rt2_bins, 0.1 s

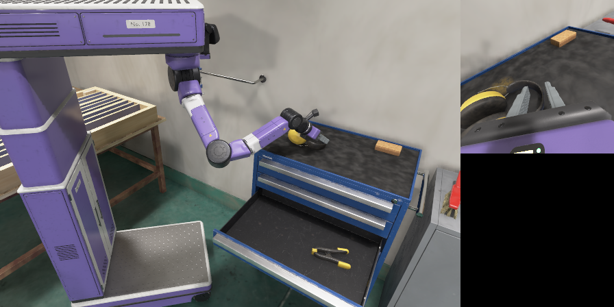R 942 -155 355, 78 25 -58, 31 -95 0, 38. Camera 270 -1270 1015, 17 84 -52, 98 -19 1

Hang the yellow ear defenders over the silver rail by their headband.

0 130 129 123 128 128 128 166
